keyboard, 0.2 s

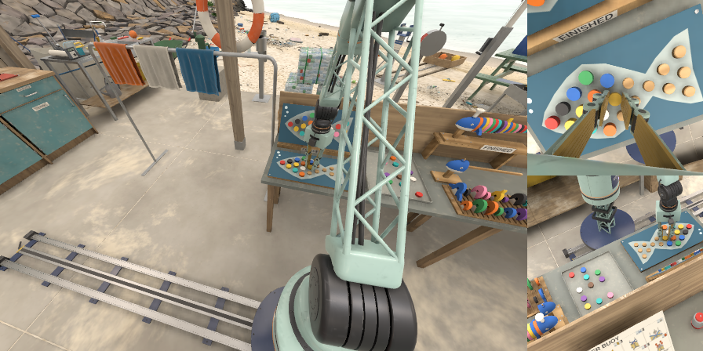R 273 730 764, 0 100 0, 72 0 -69, 29. Base. Camera 772, 0 73 68, 100 0 0

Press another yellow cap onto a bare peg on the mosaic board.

> z10
